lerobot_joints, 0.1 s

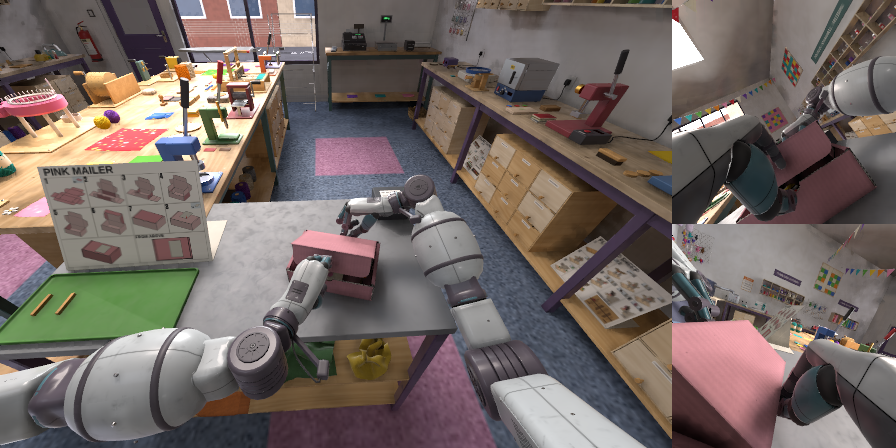R joints 57 14 -15 81 80 -87 -48, 746 -31 58, -14 44 -89, 26 88 40, 0, tips 19 49 154, 25 65 155, 9 55 93. L joints 59 50 -79 137 145 65 -96, 568 27 98, 67 -23 -70, -67 22 -71, 21, tips 21 -29 153, 22 -87 155, 8 -55 93. Torso joints 483. Base. Head 0 42. Camera 197 0 604, 74 0 -67, 0 -100 0
{"right_j1.pos": 57.2, "right_j2.pos": 14.1, "right_j3.pos": -15.3, "right_j4.pos": 80.8, "right_j5.pos": 79.9, "right_j6.pos": -86.6, "right_j7.pos": -47.9, "right_grip.pos": 0, "right_thumb_x.pos": 19.0, "right_thumb_y.pos": 49.1, "right_thumb_z.pos": 153.8, "right_index_x.pos": 25.3, "right_index_y.pos": 64.8, "right_index_z.pos": 155.2, "right_middle_x.pos": 8.7, "right_middle_y.pos": 54.7, "right_middle_z.pos": 93.0, "left_j1.pos": 59.4, "left_j2.pos": 50.3, "left_j3.pos": -78.7, "left_j4.pos": 137.3, "left_j5.pos": 145.1, "left_j6.pos": 64.8, "left_j7.pos": -96.3, "left_grip.pos": 18, "left_thumb_x.pos": 21.1, "left_thumb_y.pos": -29.3, "left_thumb_z.pos": 153.0, "left_index_x.pos": 22.3, "left_index_y.pos": -86.6, "left_index_z.pos": 154.7, "left_middle_x.pos": 8.2, "left_middle_y.pos": -54.8, "left_middle_z.pos": 93.0, "t1.pos": 483.2, "forward.pos": 0.0, "left.pos": 0.0, "turn_left.pos": 0.0, "pan.pos": 0.0, "tilt.pos": 42.0}

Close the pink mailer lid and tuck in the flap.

{"right_j1.pos": 57.2, "right_j2.pos": 14.1, "right_j3.pos": -15.3, "right_j4.pos": 80.8, "right_j5.pos": 79.9, "right_j6.pos": -86.6, "right_j7.pos": -47.9, "right_grip.pos": 0, "right_thumb_x.pos": 21.1, "right_thumb_y.pos": 51.8, "right_thumb_z.pos": 153.2, "right_index_x.pos": 25.3, "right_index_y.pos": 64.5, "right_index_z.pos": 155.5, "right_middle_x.pos": 8.7, "right_middle_y.pos": 54.7, "right_middle_z.pos": 93.1, "left_j1.pos": 58.8, "left_j2.pos": 50.2, "left_j3.pos": -79.1, "left_j4.pos": 136.6, "left_j5.pos": 144.6, "left_j6.pos": 64.6, "left_j7.pos": -96.2, "left_grip.pos": 19, "left_thumb_x.pos": 21.2, "left_thumb_y.pos": -29.4, "left_thumb_z.pos": 153.0, "left_index_x.pos": 21.4, "left_index_y.pos": -89.0, "left_index_z.pos": 154.8, "left_middle_x.pos": 8.2, "left_middle_y.pos": -54.3, "left_middle_z.pos": 93.6, "t1.pos": 483.1, "forward.pos": 0.1, "left.pos": 0.1, "turn_left.pos": 0.0, "pan.pos": -0.1, "tilt.pos": 42.0}
